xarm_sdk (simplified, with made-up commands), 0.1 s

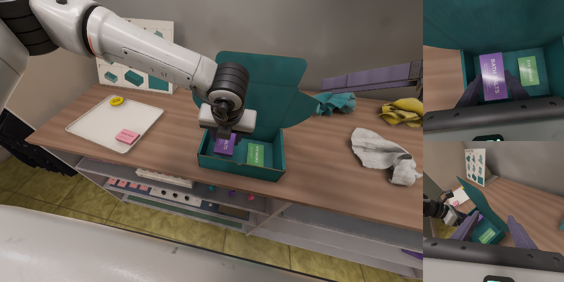R 512 -198 263, 42 73 -54, 62 -67 -42, 74. L 462 32 73, 34 0 -94, -2 -100 0, 59. Base. Head 11 52. Camera 144 15 462, 61 12 -78, 20 -98 0
right.set_servo_cartesian([511.8, -198.4, 262.6, -142.4, -46.9, 13.5])
right.set_gripper_position(495)
left.set_servo_cartesian([461.5, 32.2, 72.7, -179.8, -19.7, -0.9])
left.set_gripper_position(392)
base.move(0.0, 0.0, 0.0)
head.move(11.5, 51.7)

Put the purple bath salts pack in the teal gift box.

right.set_servo_cartesian([511.7, -198.6, 262.6, -142.3, -47.0, 13.4])
left.set_servo_cartesian([462.2, 33.4, 32.6, -180.1, -20.0, -1.0])
left.set_gripper_position(380)
base.move(0.1, 0.0, 0.0)
head.move(11.6, 51.5)
